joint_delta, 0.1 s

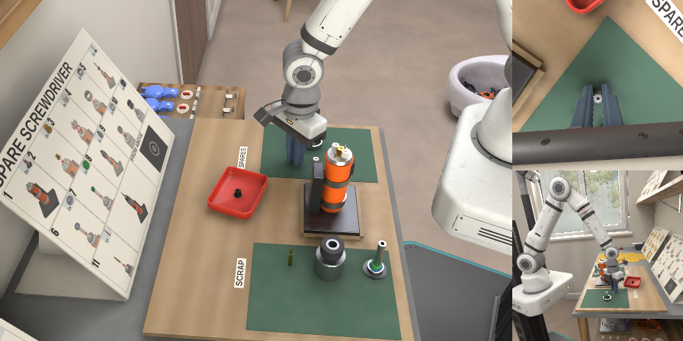R joints -25 30 123 0 27 -42, 455 183 32, 0 0 -100, 92 -40 0, 10. Torso joints 450. Camera 201 911 734, 31 -65 -70, -90 -43 1

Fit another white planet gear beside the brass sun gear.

R500493500500507500490
